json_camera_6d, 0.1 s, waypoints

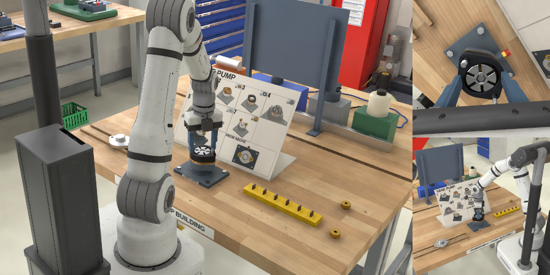R -12 30 1489, -3 88 47, 94 -13 32, 64. Base. Camera 1675, 3 -88 -47
{"arm": {"position": [-0.012, 0.030, 1.489], "rotation": [-0.340, -0.454, 0.823, 0.940, -0.132, 0.316], "gripper": 0.064}, "base": [0.000, 0.000, 0.000]}

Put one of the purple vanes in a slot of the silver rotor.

{"arm": {"position": [-0.012, 0.013, 1.480], "rotation": [-0.340, -0.454, 0.823, 0.940, -0.128, 0.317], "gripper": 0.064}, "base": [0.000, 0.000, 0.000]}
